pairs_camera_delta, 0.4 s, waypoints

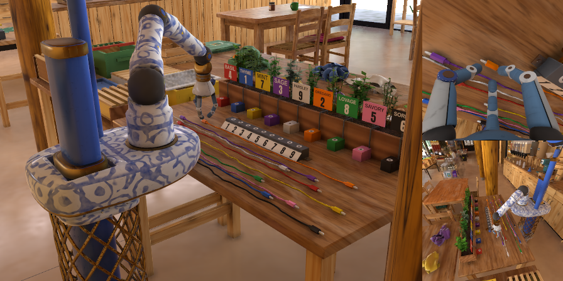R -29 -109 1966, 1 91 40, 58 32 -75, 30, tips 0 -30 147, 17 10 147, -17 10 147. Base. Camera 1505, -4 -92 -38

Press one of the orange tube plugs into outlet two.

position x=+4 y=+17 z=+10 rotation rx=+0.0 ry=-0.9 rz=-0.4 grip=-1 thumb thumb_x=+0 thumb_y=+0 thumb_z=+0 index index_x=+0 index_y=+0 index_z=+0 middle middle_x=+0 middle_y=+0 middle_z=+0 | base forward=+0 left=+0 turn_left=+0.0
